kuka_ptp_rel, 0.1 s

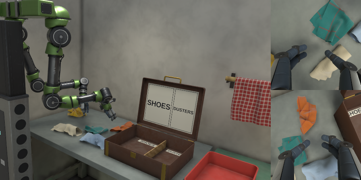R joints 27 -13 111 44 -84 70, 457 -311 933, 42 -12 -90, -26 -97 0, 30, tips 0 -24 146, 12 23 147, -12 23 147. L joints -27 11 84 39 -107 66, 446 -47 911, 8 -10 -99, -83 -56 -1, 48, tips 0 33 146, 12 -32 146, -12 -32 146. Torso joints 756. Base. Camera -783 -1378 1532, 80 56 -23, 58 -81 5

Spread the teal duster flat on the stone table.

R: GRIP(30.7)
L: PTP_REL {A1 -1.45, A2 1.06, A3 -2.51, A4 -1.04, A5 -0.32, A6 -2.35}
L: GRIP(47.7)
